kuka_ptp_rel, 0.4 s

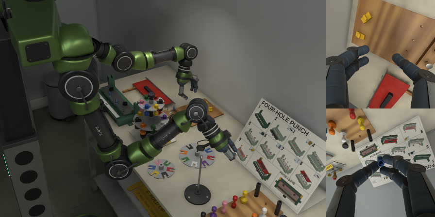R joints 19 10 123 -28 -96 -89, 568 -411 1071, 64 0 -77, 25 95 21, 2, tips 0 -10 145, 12 12 147, -12 5 146. L joints -2 49 42 13 -108 21, 748 174 931, 35 1 -94, -89 -32 -33, 42, tips 0 30 145, 12 -29 147, -12 -29 146. Torso joints 675. Base. Camera -180 -1232 2038, 39 71 -58, 88 -47 2

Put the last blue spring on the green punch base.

R: PTP_REL {A1 0.04, A2 0.01, A3 -0.05, A4 0.03, A5 0.03, A6 0.00}
R: GRIP(0.0)
L: PTP_REL {A1 3.69, A2 -4.91, A3 6.35, A4 10.85, A5 4.16, A6 26.54}
L: GRIP(42.4)
